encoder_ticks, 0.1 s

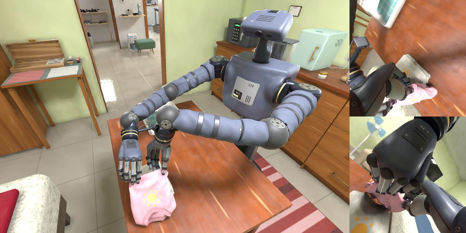R joints 74 11 -60 43 113 -44 -70, 755 27 152, 36 43 -82, 23 82 53, 1, tips 16 37 125, 23 54 126, 6 53 128, -12 47 121, -28 49 109. L joints 92 9 -82 56 86 -85 -67, 660 54 153, 37 43 -82, 22 82 53, 1, tips 15 -35 125, 21 -51 126, 1 -50 125, -13 -47 121, -28 -49 109. Torso joints 572. Base. Camera 858 382 679, -49 -63 -60, -79 62 0
2895,2171,1364,2534,3337,1545,1249,1,16,37,125,23,54,126,6,53,128,-12,47,121,-28,49,109,3092,2155,1116,2687,3024,1078,1287,1,15,-35,125,21,-51,126,1,-50,125,-13,-47,121,-28,-49,109,572,0,0,2048

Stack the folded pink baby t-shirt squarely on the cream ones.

2889,2187,1369,2549,3339,1533,1250,0,20,75,105,19,31,116,5,37,119,-12,47,121,-28,49,109,3090,2139,1117,2675,3025,1074,1297,0,20,-74,104,19,-29,115,5,-39,120,-13,-47,121,-27,-49,109,572,0,0,2048
